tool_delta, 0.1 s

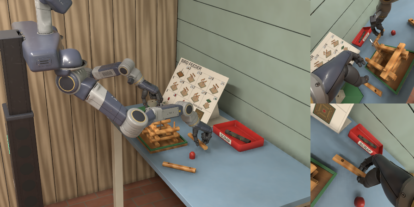R 227 978 1775, 0 100 0, 89 0 46, 17, tips 15 31 124, 24 63 125, 6 62 126, -10 40 60, -21 40 54. L -8 866 1951, 7 100 -1, -100 7 5, 37, tips 15 -20 124, 24 -72 126, 7 -73 125, -10 -40 66, -22 -39 59. Base. Camera 1021, 0 40 92, 100 -1 0

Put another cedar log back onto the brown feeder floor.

R525499459500500501485t501521493i498491497m499488495r500501498l500500499 L477499506501501518500t500500500i500500500m500500500r500500500l500500499 B500500500
